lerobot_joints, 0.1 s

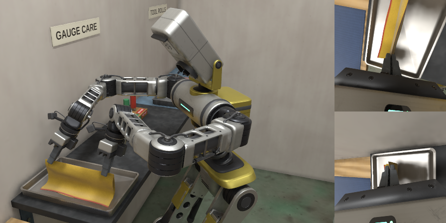R joints 92 24 -90 87 -120 81 -80, 589 -98 956, 53 -9 -84, -51 -83 -23, 2. L joints 95 24 -90 111 -103 91 -137, 429 46 953, 31 3 -95, -65 -73 -23, 2. Torso joints 369. Base. Camera 594 951 1553, -36 -85 -39, -92 39 1
{"right_j1.pos": 91.5, "right_j2.pos": 24.2, "right_j3.pos": -90.3, "right_j4.pos": 86.9, "right_j5.pos": -119.7, "right_j6.pos": 81.1, "right_j7.pos": -79.9, "right_grip.pos": 2, "left_j1.pos": 95.2, "left_j2.pos": 24.3, "left_j3.pos": -89.8, "left_j4.pos": 111.0, "left_j5.pos": -102.8, "left_j6.pos": 91.2, "left_j7.pos": -136.7, "left_grip.pos": 2, "t1.pos": 368.5, "forward.pos": 0.0, "left.pos": 0.0, "turn_left.pos": 0.0}

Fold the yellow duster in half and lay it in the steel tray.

{"right_j1.pos": 88.2, "right_j2.pos": 31.6, "right_j3.pos": -91.2, "right_j4.pos": 96.7, "right_j5.pos": -125.2, "right_j6.pos": 76.5, "right_j7.pos": -74.1, "right_grip.pos": 4, "left_j1.pos": 94.2, "left_j2.pos": 18.9, "left_j3.pos": -93.5, "left_j4.pos": 113.0, "left_j5.pos": -107.8, "left_j6.pos": 92.8, "left_j7.pos": -129.6, "left_grip.pos": 5, "t1.pos": 368.5, "forward.pos": -0.2, "left.pos": 0.1, "turn_left.pos": 0.0}
